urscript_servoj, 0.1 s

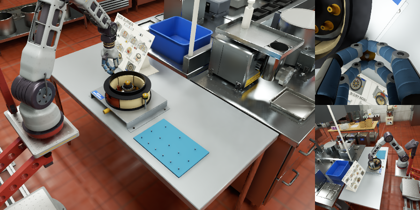R joints -17 27 115 0 38 -109, 739 143 145, 0 0 -100, -59 80 0, 0, tips 20 -3 146, 18 5 146, -18 3 146, -18 -2 145. Torso joints 432. Base. Camera 31 -988 1012, 52 55 -65, 74 -67 3
servoj([-0.2973, 0.4721, 2.0157, 0.0010, 0.6569, -1.9102])
rq_move(255)
set_thumb([0.020, -0.003, 0.146])
set_index([0.018, 0.005, 0.146])
set_middle([-0.018, 0.003, 0.146])
set_ring([-0.018, -0.002, 0.145])
set_torso([0.432])
set_base([0.000, 0.000, 0.0000])

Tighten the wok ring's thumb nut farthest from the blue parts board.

servoj([-0.2967, 0.4693, 2.0161, 0.0010, 0.6595, -1.9086])
set_thumb([0.018, 0.018, 0.133])
set_index([0.018, -0.024, 0.127])
set_middle([-0.018, -0.027, 0.125])
set_ring([-0.018, 0.027, 0.126])
set_base([0.000, 0.000, 0.0001])
